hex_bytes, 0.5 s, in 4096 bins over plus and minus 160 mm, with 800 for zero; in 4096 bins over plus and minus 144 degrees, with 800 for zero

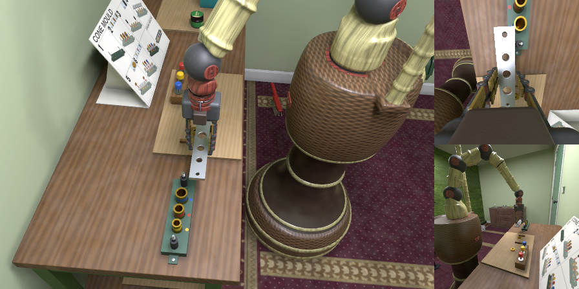R -12 714 591, 0 100 0, -100 0 7, 42. Base. Camera 835, 4 77 64, 100 -5 0

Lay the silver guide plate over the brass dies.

DB996373D7FF7FE800C40800800800
